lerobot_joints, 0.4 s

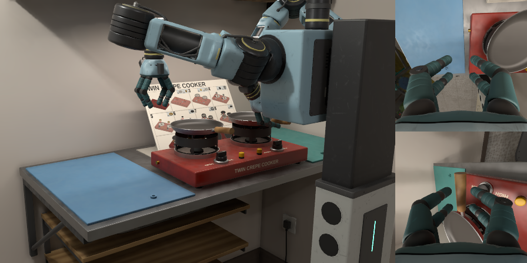R joints 133 -10 -134 114 -48 81 173, 299 -139 174, -11 -71 -70, -5 71 -71, 32, tips 18 -24 131, 19 24 131, -19 24 131, -19 -24 131. L joints 124 61 -116 111 -74 88 -48, 439 264 251, 0 0 -100, -7 -100 0, 31, tips 19 24 131, 19 -24 131, -19 -24 131, -19 24 130. Torso joints 710. Base. Camera -664 938 464, 77 -59 -23, -60 -80 1
{"right_j1.pos": 133.3, "right_j2.pos": -9.7, "right_j3.pos": -134.5, "right_j4.pos": 114.4, "right_j5.pos": -47.9, "right_j6.pos": 80.7, "right_j7.pos": 172.7, "right_grip.pos": 29, "right_thumb_x.pos": 18.5, "right_thumb_y.pos": -24.2, "right_thumb_z.pos": 130.9, "right_index_x.pos": 18.6, "right_index_y.pos": 24.2, "right_index_z.pos": 130.7, "right_middle_x.pos": -18.6, "right_middle_y.pos": 23.9, "right_middle_z.pos": 130.5, "right_ring_x.pos": -18.6, "right_ring_y.pos": -24.5, "right_ring_z.pos": 131.4, "left_j1.pos": 124.0, "left_j2.pos": 61.4, "left_j3.pos": -116.2, "left_j4.pos": 111.5, "left_j5.pos": -74.1, "left_j6.pos": 87.9, "left_j7.pos": -47.9, "left_grip.pos": 28, "left_thumb_x.pos": 18.7, "left_thumb_y.pos": 23.7, "left_thumb_z.pos": 131.0, "left_index_x.pos": 18.6, "left_index_y.pos": -23.9, "left_index_z.pos": 130.7, "left_middle_x.pos": -18.6, "left_middle_y.pos": -24.3, "left_middle_z.pos": 130.6, "left_ring_x.pos": -18.6, "left_ring_y.pos": 24.4, "left_ring_z.pos": 130.5, "t1.pos": 710.1, "forward.pos": 0.0, "left.pos": 0.0, "turn_left.pos": 0.0}

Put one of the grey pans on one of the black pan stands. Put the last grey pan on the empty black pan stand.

{"right_j1.pos": 142.1, "right_j2.pos": 4.7, "right_j3.pos": -133.7, "right_j4.pos": 120.2, "right_j5.pos": -49.8, "right_j6.pos": 80.3, "right_j7.pos": 165.3, "right_grip.pos": 29, "right_thumb_x.pos": 18.5, "right_thumb_y.pos": -24.1, "right_thumb_z.pos": 131.0, "right_index_x.pos": 18.6, "right_index_y.pos": 24.3, "right_index_z.pos": 130.6, "right_middle_x.pos": -18.6, "right_middle_y.pos": 24.0, "right_middle_z.pos": 130.5, "right_ring_x.pos": -18.6, "right_ring_y.pos": -24.4, "right_ring_z.pos": 131.4, "left_j1.pos": 124.0, "left_j2.pos": 61.2, "left_j3.pos": -116.2, "left_j4.pos": 111.4, "left_j5.pos": -74.0, "left_j6.pos": 88.0, "left_j7.pos": -47.8, "left_grip.pos": 28, "left_thumb_x.pos": 18.7, "left_thumb_y.pos": 24.0, "left_thumb_z.pos": 130.8, "left_index_x.pos": 18.6, "left_index_y.pos": -24.7, "left_index_z.pos": 130.7, "left_middle_x.pos": -18.6, "left_middle_y.pos": -24.4, "left_middle_z.pos": 130.5, "left_ring_x.pos": -18.6, "left_ring_y.pos": 24.5, "left_ring_z.pos": 130.4, "t1.pos": 710.1, "forward.pos": -0.2, "left.pos": -0.1, "turn_left.pos": 0.0}
